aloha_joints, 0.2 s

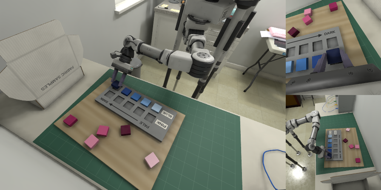R joints -37 96 92 124 126 91 -98, 748 -136 69, 63 13 -76, 19 -98 -1, 43. Torso joints 610. Base. Camera 1041 312 587, -49 -42 -76, -69 72 6
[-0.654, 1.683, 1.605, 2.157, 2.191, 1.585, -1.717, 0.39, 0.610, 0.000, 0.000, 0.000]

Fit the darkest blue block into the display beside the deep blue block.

[-0.650, 1.675, 1.619, 2.163, 2.204, 1.587, -1.730, 0.30, 0.610, 0.000, 0.000, 0.000]
